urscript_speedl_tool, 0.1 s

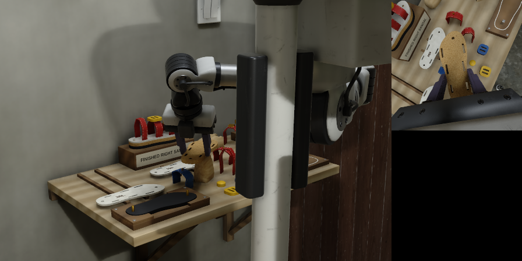R -11 388 1228, 11 89 44, 97 1 -25, 48. Base. Camera 1328, -1 27 96, 100 3 0

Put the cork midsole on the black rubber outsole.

speedl(in_tool([-0.159, -0.045, -0.082, -0.29, -0.03, 0.60]), a=5)
rq_move(154)
set_base([0.000, 0.000, 0.00])
